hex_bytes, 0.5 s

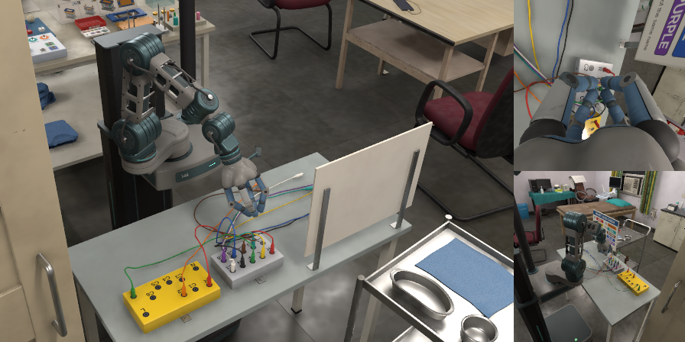R 45 1135 1339, 41 88 -25, 1 -28 -96, 13, tips 0 -16 157, 16 0 158, 0 16 158, -16 0 158. Base. Camera 1289, 3 60 80, 100 -5 0

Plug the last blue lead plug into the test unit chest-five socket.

D7B392A1CAA79285ABEA8800800800800800800800800800800800800800800800
